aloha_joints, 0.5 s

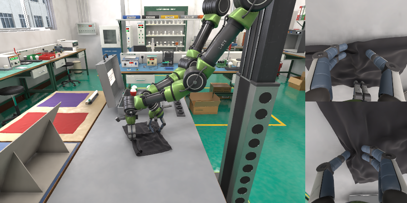R joints -30 22 50 17 -107 26, 440 18 33, 1 0 -100, 100 6 1, 27, tips 0 -23 146, 12 21 146, -12 21 147. L joints -10 24 47 43 -61 93, 585 68 31, 0 0 -100, 21 -98 0, 46, tips 0 32 146, 12 -29 147, -12 -32 146. Torso joints 793. Base. Camera 449 1000 634, 1 -92 -39, -100 -1 -1
[-0.169, 0.414, 0.813, 0.753, -1.067, 1.623, 0.36, 0.000, 0.032, 0.146, 0.012, -0.029, 0.147, -0.012, -0.032, 0.146, -0.516, 0.385, 0.866, 0.302, -1.870, 0.456, 0.22, 0.000, -0.023, 0.146, 0.012, 0.021, 0.146, -0.012, 0.021, 0.147, 0.793, 0.000, 0.000, 0.000]

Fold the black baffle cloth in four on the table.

[-0.170, 0.391, 0.888, 0.734, -1.106, 1.664, 0.41, 0.000, 0.036, 0.146, 0.012, -0.034, 0.147, -0.012, -0.034, 0.146, -0.461, 0.229, 1.180, 0.582, -1.801, 0.997, 0.34, 0.000, -0.032, 0.146, 0.012, 0.030, 0.146, -0.012, 0.031, 0.147, 0.793, 0.000, 0.000, 0.000]
